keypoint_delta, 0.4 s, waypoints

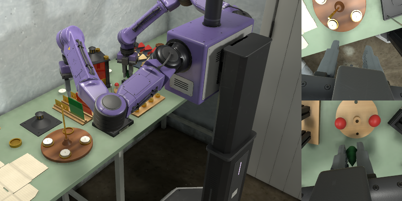R -99 905 1602, 1 100 0, -97 1 25, 20. L -262 715 1136, 0 100 0, 93 0 38, 46. Base. Camera 986, 1 55 83, 100 -2 0

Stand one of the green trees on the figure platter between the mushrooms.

R464532439487499498507499499 L500500499500500503501501501 B500500501
